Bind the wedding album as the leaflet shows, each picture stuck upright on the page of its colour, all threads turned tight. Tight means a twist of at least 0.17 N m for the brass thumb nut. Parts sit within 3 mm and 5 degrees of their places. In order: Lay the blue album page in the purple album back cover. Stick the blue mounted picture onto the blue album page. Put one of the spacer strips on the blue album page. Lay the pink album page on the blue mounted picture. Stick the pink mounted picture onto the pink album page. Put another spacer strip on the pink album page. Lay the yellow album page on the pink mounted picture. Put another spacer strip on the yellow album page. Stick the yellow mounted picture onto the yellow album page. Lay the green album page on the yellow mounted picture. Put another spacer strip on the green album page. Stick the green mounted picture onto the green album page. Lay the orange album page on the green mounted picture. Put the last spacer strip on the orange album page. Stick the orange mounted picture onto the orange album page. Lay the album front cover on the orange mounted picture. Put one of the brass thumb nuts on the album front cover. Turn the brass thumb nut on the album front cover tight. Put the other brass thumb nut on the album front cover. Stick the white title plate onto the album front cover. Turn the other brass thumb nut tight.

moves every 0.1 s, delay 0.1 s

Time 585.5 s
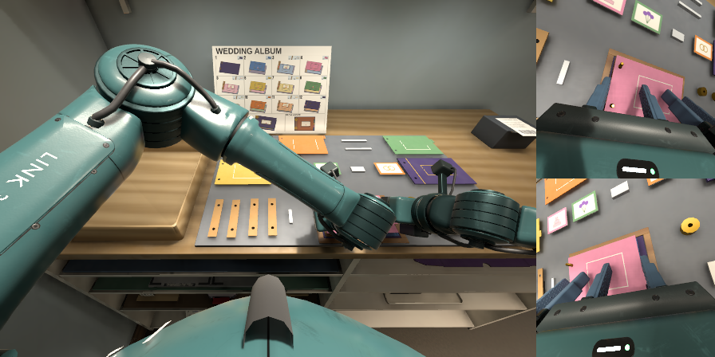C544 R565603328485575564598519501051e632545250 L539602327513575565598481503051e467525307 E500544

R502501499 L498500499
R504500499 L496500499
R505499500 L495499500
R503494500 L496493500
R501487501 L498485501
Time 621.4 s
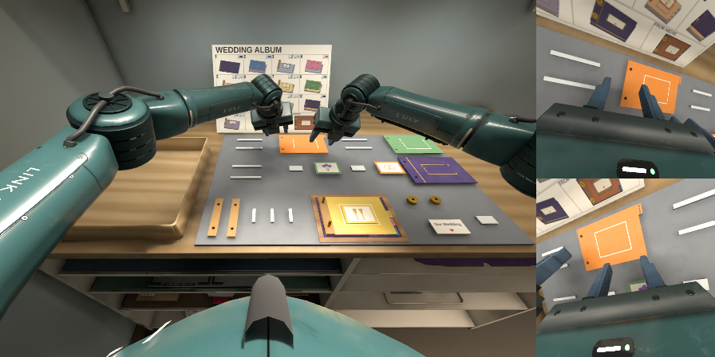C544 R539593390485586549598518499050e594545303 L508591400517580557598480499050e449538313 E500544

R495499524507501502500
R497500514504501501500
R499500507
hold
R500500500501500500500
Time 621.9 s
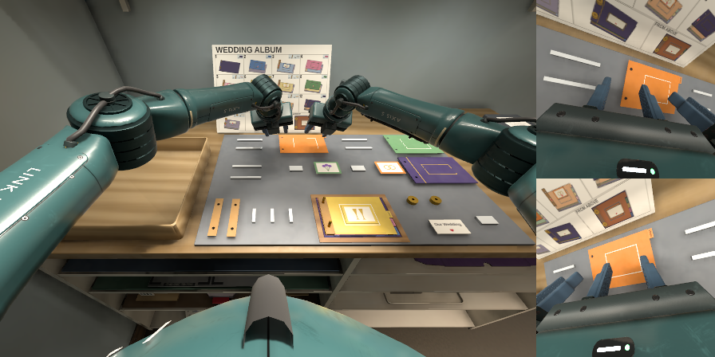C544 R537593400484581557598520499050e587547306 L508591400517580557598480499050e449538313 E500544

hold
hold
hold
B500498500
B500495500
B500492500
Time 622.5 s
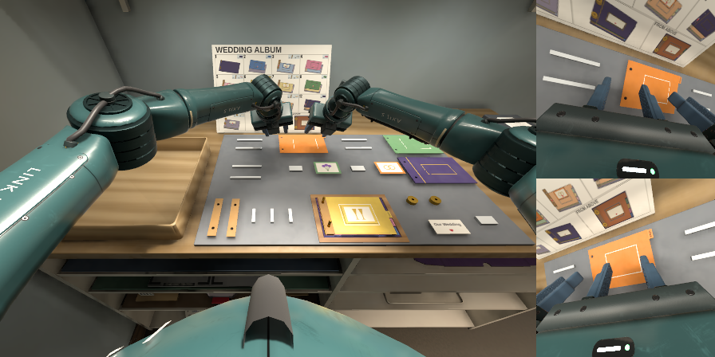C544 R537593400484580557598520499050e588547306 L508591400517580557598479499050e449539313 E500544

B500489500
B500486500
B500484500
B500481500
B500478500
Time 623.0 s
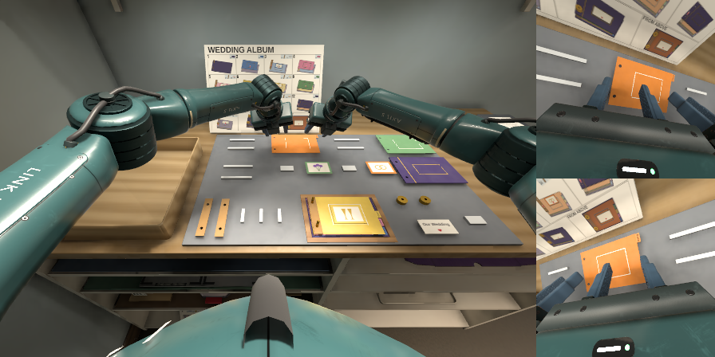C544 R537593400484580557598520499050e587547306 L508591400517580557598480499050e448539313 E500544

B500475500
B500473500
B500471500
B500469501
B500467501
